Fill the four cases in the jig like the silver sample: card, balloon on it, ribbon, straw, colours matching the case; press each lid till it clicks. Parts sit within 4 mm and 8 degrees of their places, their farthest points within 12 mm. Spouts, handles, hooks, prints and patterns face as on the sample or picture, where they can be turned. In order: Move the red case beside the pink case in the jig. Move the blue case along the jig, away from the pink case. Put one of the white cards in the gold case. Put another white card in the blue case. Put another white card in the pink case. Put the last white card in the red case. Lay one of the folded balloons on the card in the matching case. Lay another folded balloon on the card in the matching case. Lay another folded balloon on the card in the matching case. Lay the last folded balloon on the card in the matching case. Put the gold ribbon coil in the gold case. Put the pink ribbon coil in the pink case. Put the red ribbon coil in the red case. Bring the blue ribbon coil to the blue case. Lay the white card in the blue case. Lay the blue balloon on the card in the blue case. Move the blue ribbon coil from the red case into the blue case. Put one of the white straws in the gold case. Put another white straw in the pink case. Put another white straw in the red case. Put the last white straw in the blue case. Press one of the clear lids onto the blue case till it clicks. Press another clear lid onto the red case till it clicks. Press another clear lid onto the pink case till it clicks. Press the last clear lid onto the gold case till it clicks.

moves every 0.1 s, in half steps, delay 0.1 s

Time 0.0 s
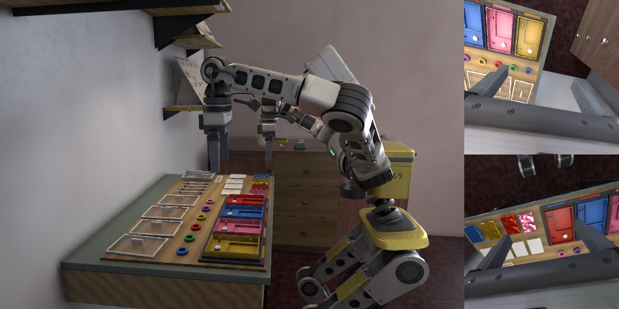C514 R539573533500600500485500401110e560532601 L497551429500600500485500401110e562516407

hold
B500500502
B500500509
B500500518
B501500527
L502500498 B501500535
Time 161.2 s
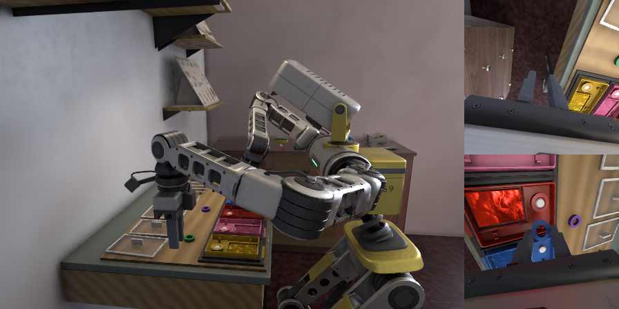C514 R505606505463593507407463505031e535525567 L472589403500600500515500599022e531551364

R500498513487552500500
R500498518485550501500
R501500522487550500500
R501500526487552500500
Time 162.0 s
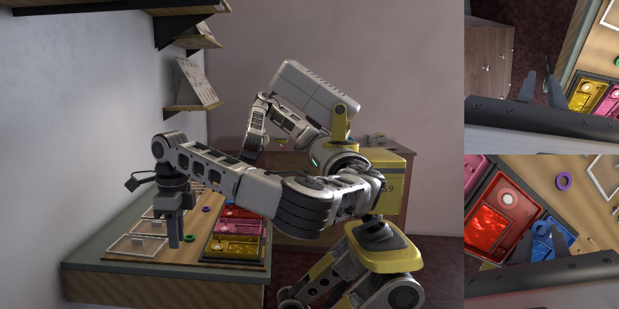C514 R505605515472595512439472574031e539526573 L472589403500600500515500599022e531551364

R500504529487550500500e515506522
R501506526487550500500
R500508522487550502500
R499512516487552502500
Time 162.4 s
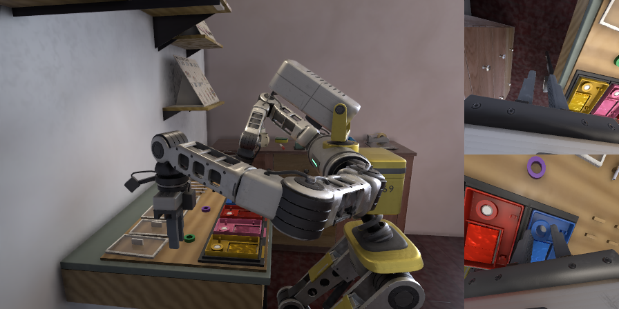C514 R505607521476596512470481594031e541528577 L472589403500600500515500599022e531551364

R499514512487552500500
R501514506487550500500
R501512502487546500500
R502508499491530500500
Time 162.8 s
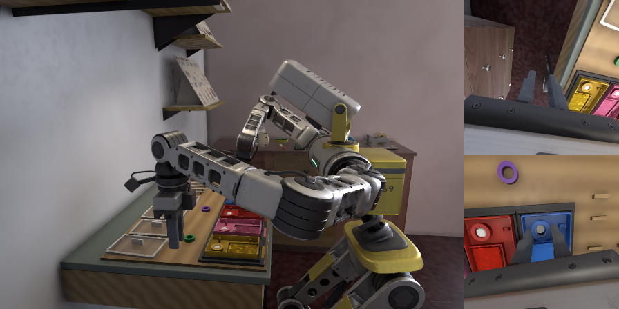C514 R505609523480597511507490599031e541530579 L472589403500600500515500599022e531551364

R500506500
Re500494496
hold
hold
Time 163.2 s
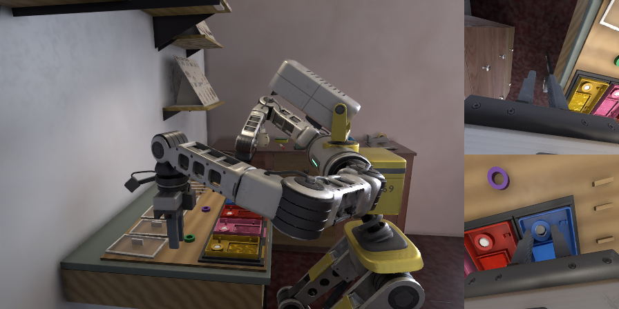C514 R505610523481598510516493598031e541530579 L472589403500600500515500599022e531551364

hold
R501506497
R505512496502498499500
R504516498
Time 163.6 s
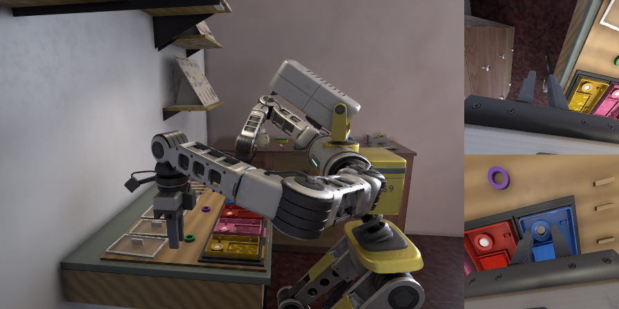C514 R505612522482598510515493599031e541530578 L472589403500600500515500599022e531551364

R502514499
R500510500
R500508500500500500504
hold
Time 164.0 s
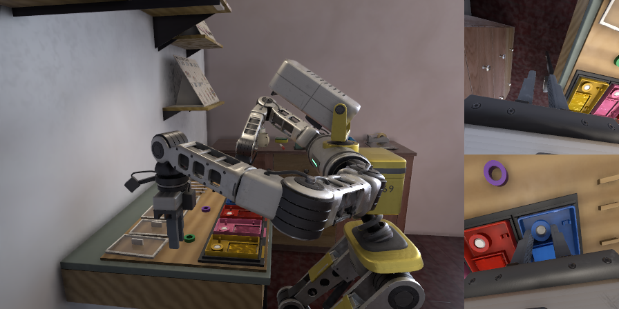C514 R505614522482598510515492599035e540531578 L472589403500600500515500599022e531551364

R500502500
hold
hold
R500494500
R500488500
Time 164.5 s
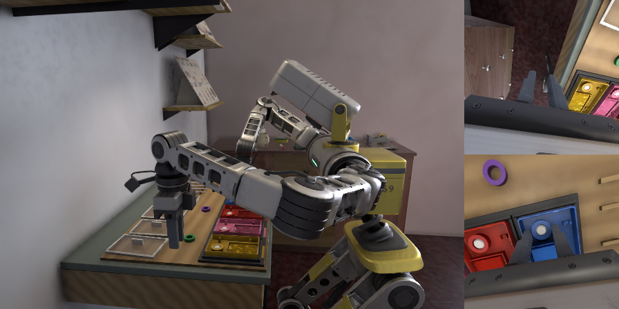C514 R506614522482598510515492599035e540531578 L472589403500600500515500599022e531551364

R500480500
R500474500
R498468501
R494464505500500500482
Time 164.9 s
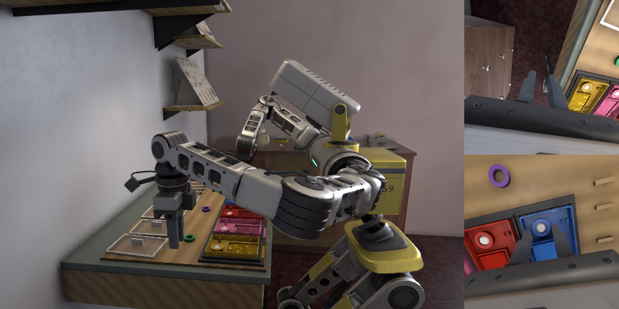C514 R505609522482598510515492599035e542529579 L472589403500600500515500599022e531551364

R470464521498500496500
R445468542497500493500
R426478555494502492500
R422488559497502493500e501514511
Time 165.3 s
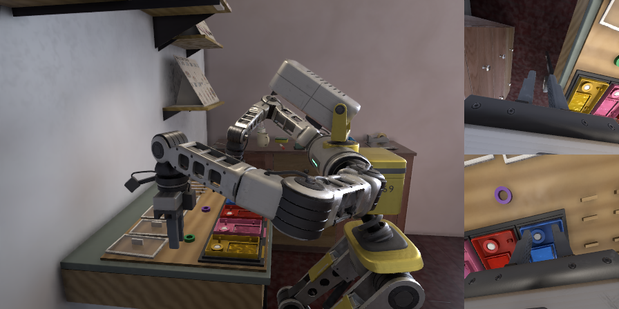C514 R495602530486599508515494599017e544531582 L472589403500600500515500599022e531551364

R420494560497500493500e488514499
R420496560497500493500
R418502561497500493500
R418504561497500493500
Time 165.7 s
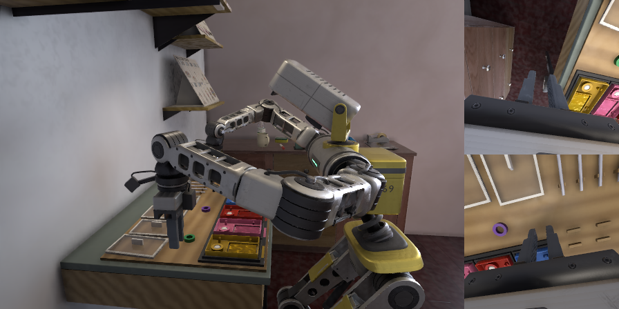C514 R478601542492600505515496599017e541535581 L472589403500600500515500599022e531551364

R420508560497500493500
R422512559497500493500
R427518552495500494500
R439524544495500494500
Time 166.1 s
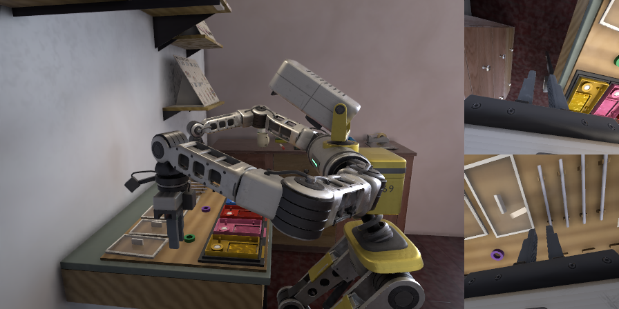C514 R462604555498600501515499599017e532542575 L472589403500600500515500599022e531551364

R462528527498500496500
R485528511
R496516502
R498506501
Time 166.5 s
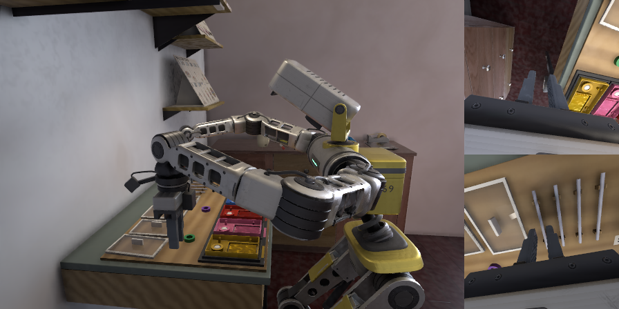C514 R457609558500600500515500599017e528546572 L472589403500600500515500599022e531551364

hold
R500500500
R502502499
R502514499
R504528498
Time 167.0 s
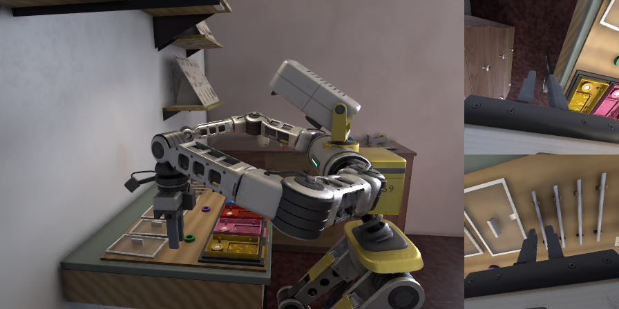C514 R457609558500600500515500599017e528547572 L472589403500600500515500599022e531551364

R504536498
R502534499
R500526500
R498518501
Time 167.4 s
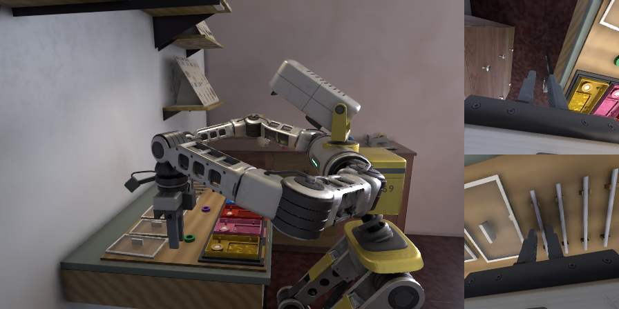C514 R458616558500600500515500599017e527550573 L472589403500600500515500599022e531551364

hold
R500502500
hold
R500500500500500500490
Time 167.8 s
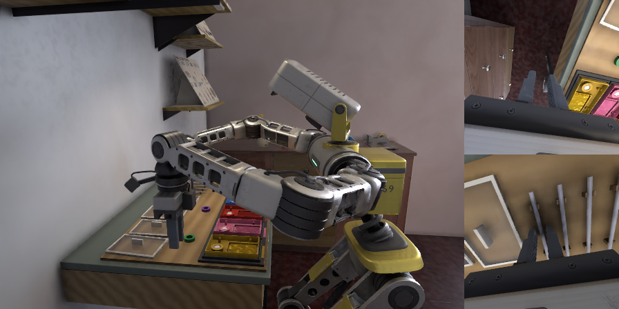C514 R458618558500600500515500599017e527550573 L472589403500600500515500599022e531551364

hold
hold
hold
R502490499
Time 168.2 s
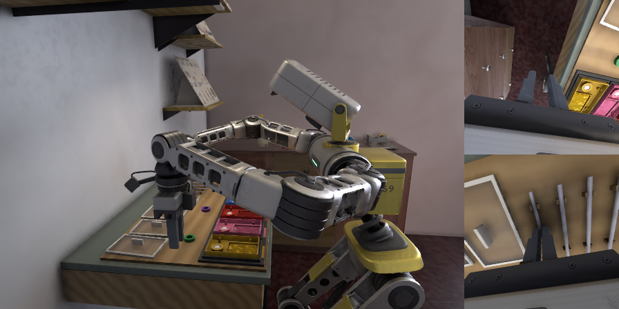C514 R458618558500600500515500599004e527550573 L472589403500600500515500599022e531551364

R501470497
R509452478e508468498
R524448447e510458498
R537454418
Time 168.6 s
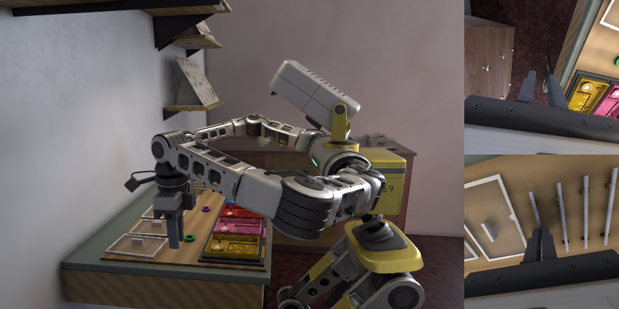C514 R459611555500600500515500599004e529544573 L472589403500600500515500599022e531551364

R541466405
R543476400
R544482397
R545486395
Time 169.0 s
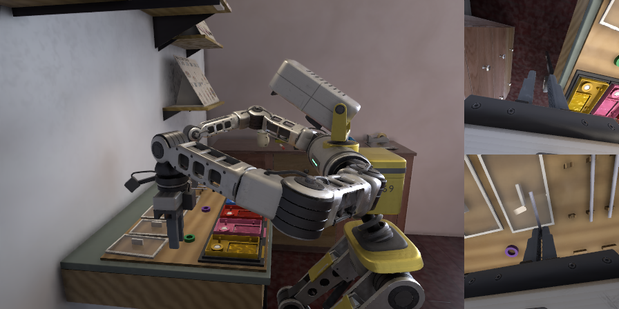C514 R468604535500600501515499599004e529538570 L472589403500600500515500599022e531551364

R544490397e490474465
R544492397e489474459
R546494396e487478453
R545496395
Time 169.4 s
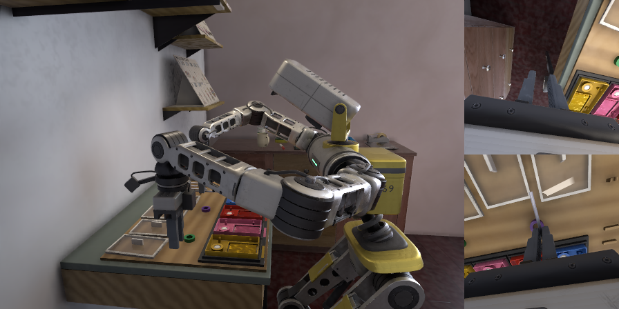C514 R477602513500600501515499599004e527533561 L473589403500600500515500599022e531551364

R544496397
R544498397
R546500396
R546502396
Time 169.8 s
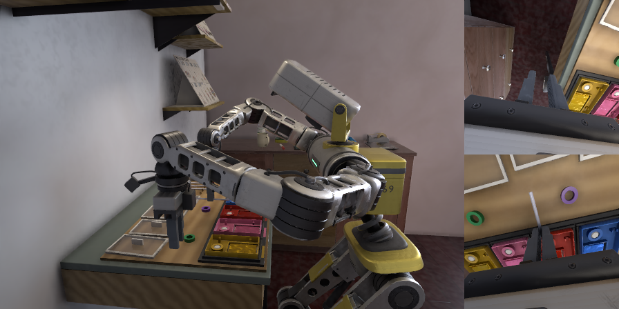C514 R487602490500600501515499599004e523530548 L472589403500600500515500599022e531551364

R544504397
R543506395
R543508395e496498416
R543512400e500500416
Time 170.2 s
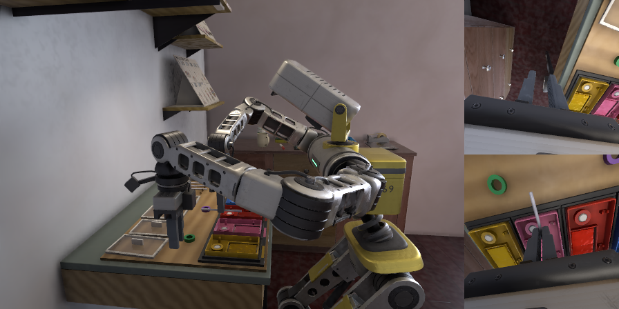C514 R497603468500600501515499599004e521529531 L472589403500600500515500599022e531551364

R540516410e503508421
R531522430e502514439
R517528461497500499500e499514465
R506524484e498510486
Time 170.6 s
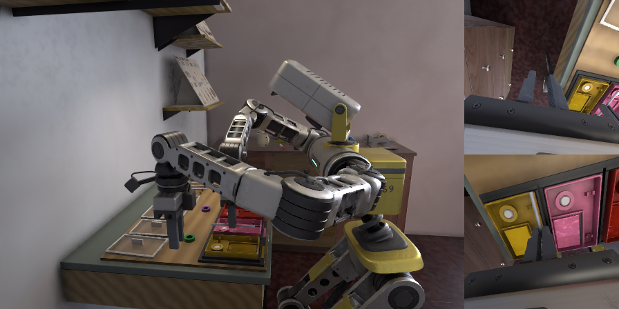C514 R504606451500600501515499599004e522531517 L472589403500600500515500599022e531551364

Re498506496
hold
hold
hold
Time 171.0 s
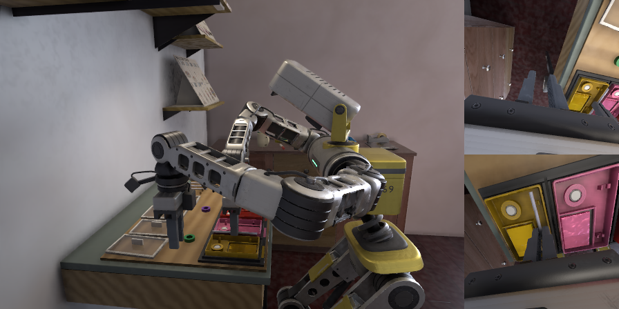C514 R504609450500600500515500599004e521532517 L472589403500600500515500599022e531551364

R500508500
R500514500
R501516502
R500512500500498500506
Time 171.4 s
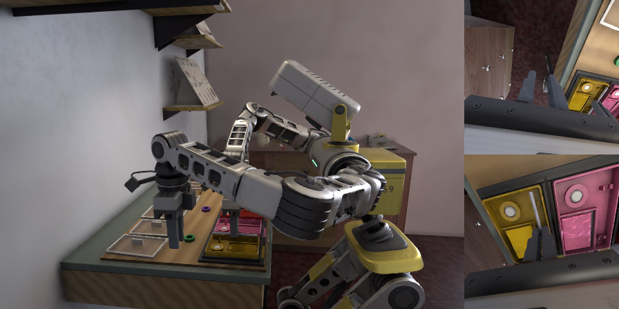C514 R504611450500600500515500599004e521533517 L472589403500600500515500599022e531551364

R500508500
hold
hold
R500496500
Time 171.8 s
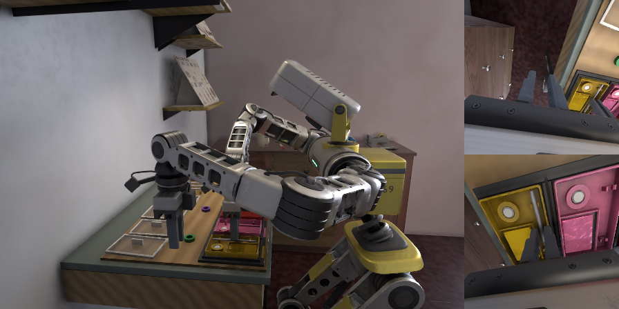C514 R504612450500600500514500599010e521534517 L472589403500600500515500599022e531551364

R499482503
R494466512
R483464543
R470472576502500499507
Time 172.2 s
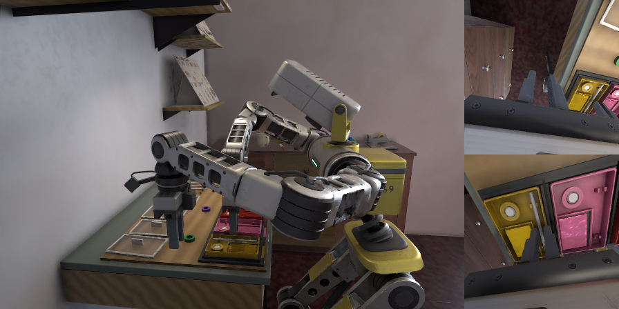C514 R503606454500600500514500599010e521531521 L473589403500600500515500599022e531551364

R461482596
R461488600
R462490602
R460492603
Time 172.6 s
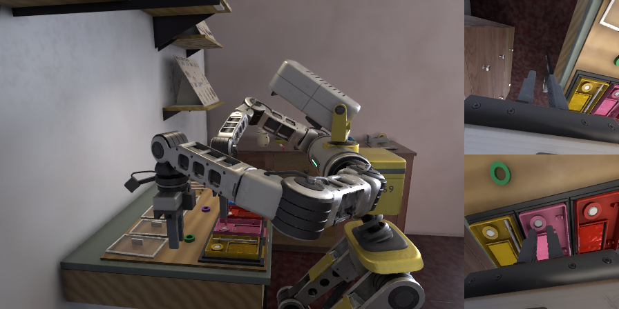C514 R495603475500600500514500599017e522529539 L472589403500600500515500599022e531551364

R459494601
R461496600
R461498600
R461498600500502500500
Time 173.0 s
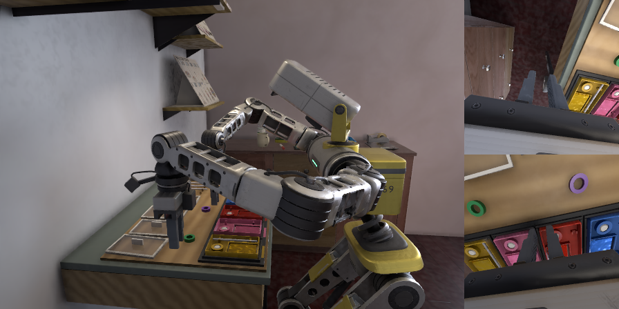C514 R486602496501600500514500599017e525531555 L472589403500600500515500599022e531551364

R459498601e523506558
R460498603
R461498600501500502500
R461500600
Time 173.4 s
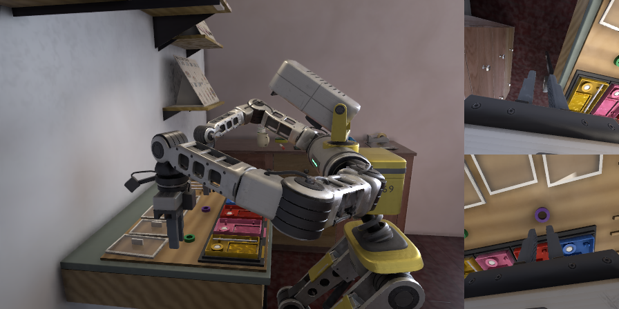C514 R478602518500600500515500599017e530534567 L472589403500600500515500599022e531551364

R459502601
R459502601
R461502600
R461504600
